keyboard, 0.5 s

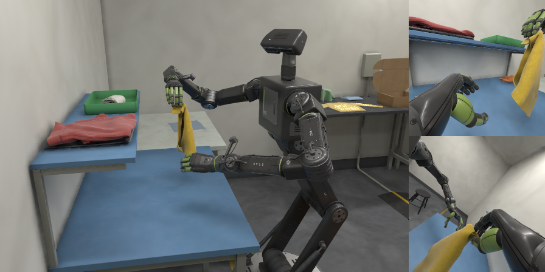R -120 373 1572, 7 86 -51, 16 -51 -84, 3, tips 18 41 123, 21 60 125, 4 57 124, -13 54 122, -28 56 109. L -50 570 1341, -32 61 73, 92 39 8, 59, tips 15 -10 124, 21 -84 125, 4 -84 125, -12 -84 122, -28 -86 109. Base. Camera 1574, 0 31 95, 100 1 0

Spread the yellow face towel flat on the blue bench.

R> d1 f2 w10 i1 q15 x3 L> a1 r4 w20 i10 q5 l6 x3 index 0 1 -1 middle 0 1 0 ring 0 1 0 little 0 2 0
